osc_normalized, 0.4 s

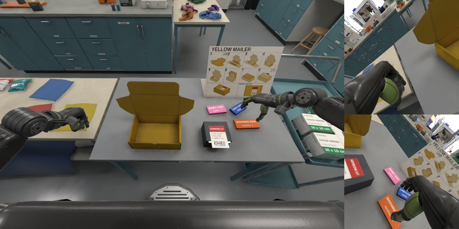R 473 -386 922, 0 3 -100, 86 51 2, 76, tips 15 1 125, 21 92 126, 4 92 125, -12 93 122, -28 94 107. L 386 378 940, 0 -1 -100, -100 0 0, 0, tips 21 -44 80, 17 -48 124, 6 -43 74, -10 -40 66, -22 -38 60. Base. Head 0 54. Camera 93 0 1430, 59 0 -81, 0 -100 0

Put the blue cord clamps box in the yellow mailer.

[0.448, -0.052, -0.189, -0.007, -0.005, 0.023, -0.60, 0.000, 0.000, 0.000, 0.000, 0.000, 0.000, 0.000, 0.000, 0.000, 0.000, 0.000, 0.000, 0.000, 0.000, 0.000, 0.006, -0.003, -0.001, 0.000, 0.000, 0.000, 1.00, 0.000, 0.000, 0.000, 0.000, 0.000, 0.000, 0.000, 0.000, 0.000, 0.000, 0.000, 0.000, 0.000, 0.000, 0.000, 0.000, 0.000, 0.000, 0.000, 0.000]
